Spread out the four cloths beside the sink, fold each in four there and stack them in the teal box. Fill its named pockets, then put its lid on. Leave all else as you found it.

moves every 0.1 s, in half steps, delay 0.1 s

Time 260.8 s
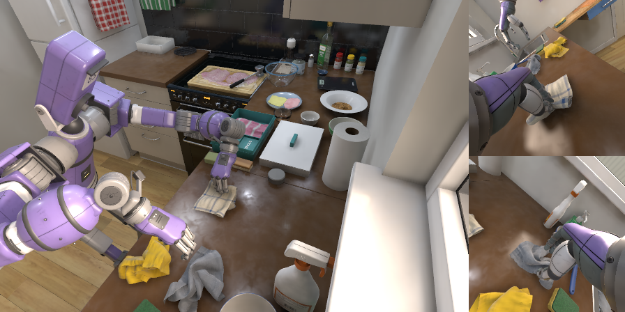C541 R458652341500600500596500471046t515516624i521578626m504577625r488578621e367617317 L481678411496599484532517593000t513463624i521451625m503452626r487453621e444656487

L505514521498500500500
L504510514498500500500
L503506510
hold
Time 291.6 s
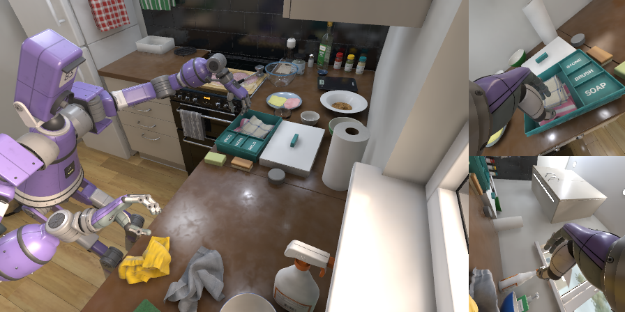C541 R440644352588537470547431554046t515516624i521578626m504577625r488578621e321655319 L498657507495600502410495543030t515476624i521431626m504431625r487430622e414637532

R479546483566518523500
R480540487557516520500
R480534491547514517500
R483528494538512513500
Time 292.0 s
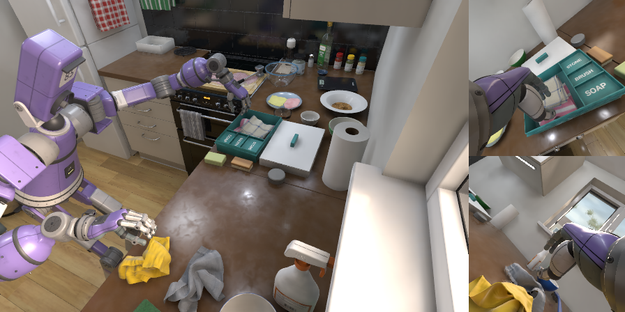C541 R435655349577562484564424511046t515516624i521578626m504577625r488578621e317656319 L498657507495600502410495543030t515476624i521431626m504431625r487430622e414637532

R487522496528510510500
R491514495519508507500
R496506499
hold
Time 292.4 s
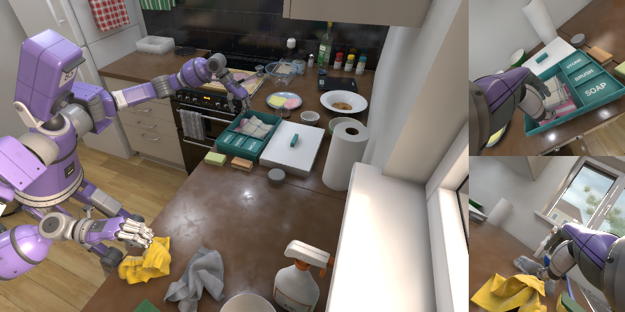C541 R432659349572569492569428492046t515516624i521578626m504577625r488578621e315656320 L498657507495600502410495542030t515476624i521431626m504431625r487430622e414637532

R500502500500500500500
hold
R500500500
Rt500505500i500496500m500496500r500496500 L500498498t500502500i500497500m500497500r500498500
R498504502500502500500t500510500i500490500m500490500r500491500 L495494491
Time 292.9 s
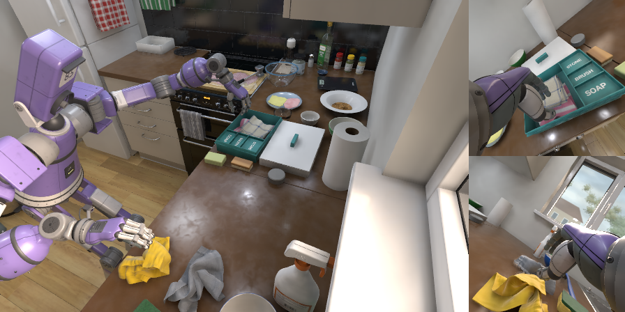C541 R432660349571569492569428492046t515516624i521578626m504577625r488578621e315656320 L498657507495600502410495542030t515476624i521431626m504431625r487430622e414637532

R495510505500502498500t500506499i500497499m500498499r500494500 L489490479m500498500
R493516507500504498500t500499500i500499500m500499500r500498500 L485484466498500498500
R491520507499504496500t500502500i500496500m500496500r500497500 L480480456
R491524509499504496500i500496500m500496500r500496500 L476476447498500498500
